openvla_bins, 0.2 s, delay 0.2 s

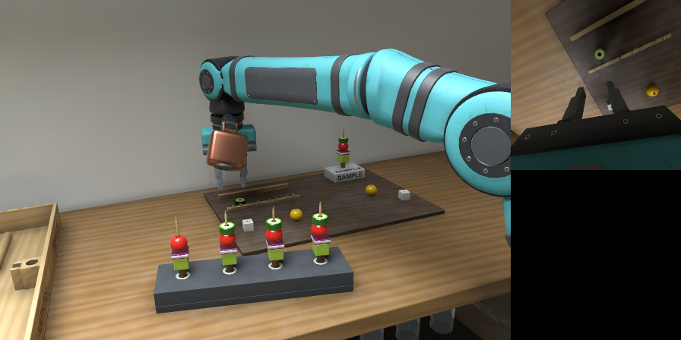R -52 26 970, 5 94 34, 99 -9 10, 40. Base. Camera 419, -5 -95 -32

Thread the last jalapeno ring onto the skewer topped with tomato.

130 133 137 127 128 128 92 128 128 128
